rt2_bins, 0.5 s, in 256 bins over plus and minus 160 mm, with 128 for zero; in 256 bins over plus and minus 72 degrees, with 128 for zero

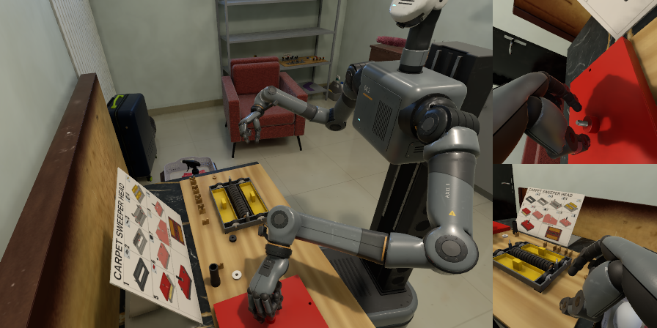R 481 -308 145, 0 59 -81, 90 36 26, 21, tips 17 21 124, 26 72 125, 6 44 75, -13 40 66. L 544 409 68, -18 39 -90, -79 -60 -10, 22, tips 17 -20 124, 26 -73 125, 6 -44 75, -13 -40 67. Base. Camera 633 766 748, -10 -82 -56, -99 13 -3

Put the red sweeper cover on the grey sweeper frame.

0 128 128 128 128 128 128 200 128 128 128 128 128 128 128 128 128 128 128 128 128 128 116 128 128 128 229 128 122 128 127 137 127 128 128 128 128 128 128 128 128 128
